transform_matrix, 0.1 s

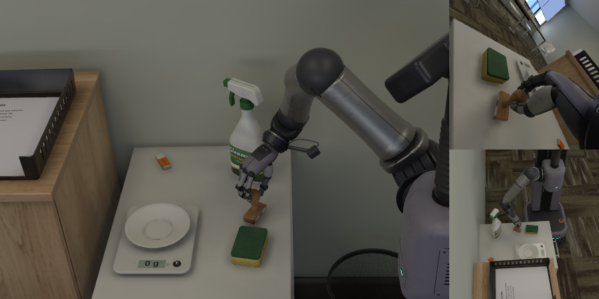R 412 -309 73, 16 13 -98, 75 63 21, 24, tips 13 20 104, 20 57 105, 5 57 105, -8 34 53. Camera 310 984 1158, 10 -80 -59, -99 -7 -7
matrix: -0.642 0.750 0.160 0.412 0.766 0.628 0.133 -0.309 0.000 0.208 -0.978 0.073; gripper: 0.024; thumb: 0.013 0.020 0.104; index: 0.020 0.057 0.105; middle: 0.005 0.057 0.105; ring: -0.008 0.034 0.053

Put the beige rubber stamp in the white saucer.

matrix: -0.636 0.757 0.154 0.434 0.772 0.627 0.107 -0.300 -0.015 0.186 -0.982 0.107; gripper: 0.010; thumb: 0.014 0.032 0.102; index: 0.019 0.051 0.104; middle: 0.004 0.051 0.103; ring: -0.008 0.034 0.051
